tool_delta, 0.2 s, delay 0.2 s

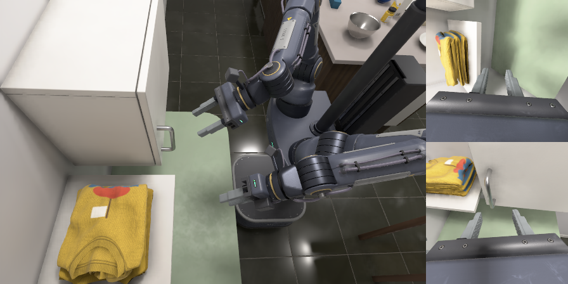R 11 521 376, -79 58 -20, -25 -1 97, 59. L 94 598 189, -75 66 -6, 66 75 5, 33. Base. Camera 1735, 8 85 52, 100 -9 0

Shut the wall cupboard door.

R492515470500499500500 L500500500500500500500 B500500500
